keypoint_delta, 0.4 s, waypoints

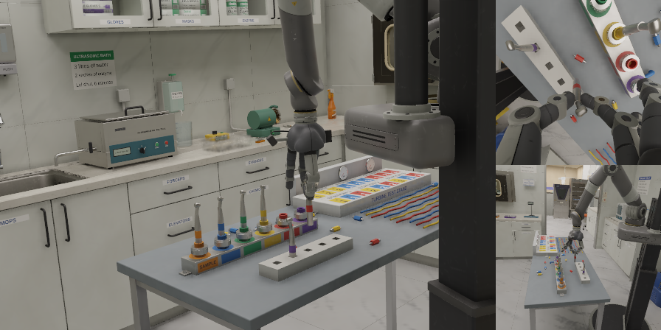R 134 355 1435, 0 100 0, -13 0 99, 6, tips 0 -17 175, 30 98 175, 0 12 177, -30 101 174. Base. Camera 1338, -1 19 98, 100 6 0

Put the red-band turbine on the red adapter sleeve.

R467486562486500511517499491t500517492i500498500m500475488r500497501 B500500500
